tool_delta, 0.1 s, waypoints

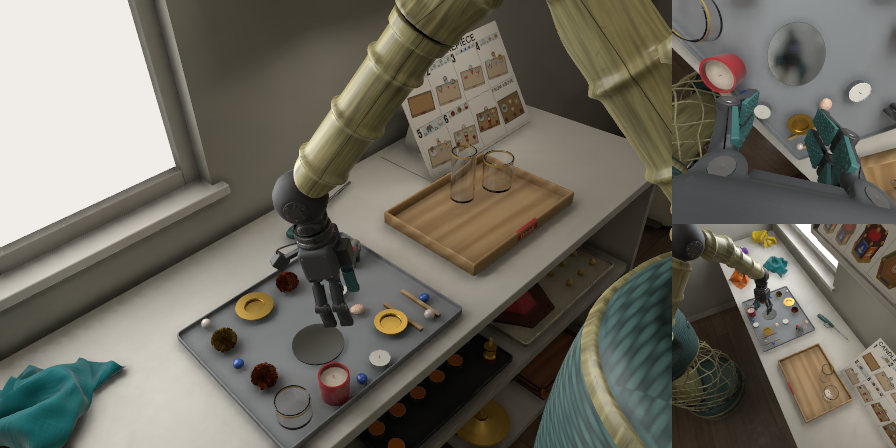R -55 754 756, 19 98 -2, 15 -1 99, 71. Base. Camera 876, -5 61 79, 100 8 0

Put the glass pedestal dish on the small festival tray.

R534429505500499495500 B500500500
